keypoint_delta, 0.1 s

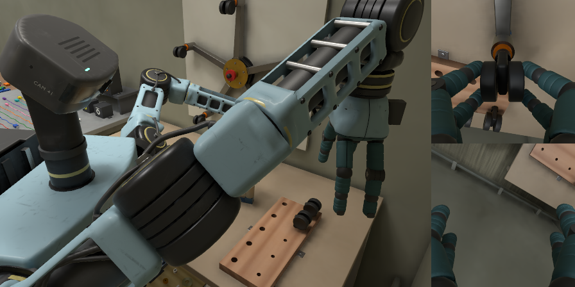R 188 256 374, 0 100 0, 15 0 99, 112, tips 19 -66 131, 19 66 131, -19 66 131, -19 -66 131. L 130 581 887, 13 99 -6, 36 1 93, 36, tips 19 25 130, 19 -27 131, -19 -27 131, -19 26 131. Base. Camera 715, -1 46 89, 100 1 0

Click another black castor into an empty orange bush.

R499500499 L499512499495499486506499514t500470487i500546474m500546473r500456474 B500500500
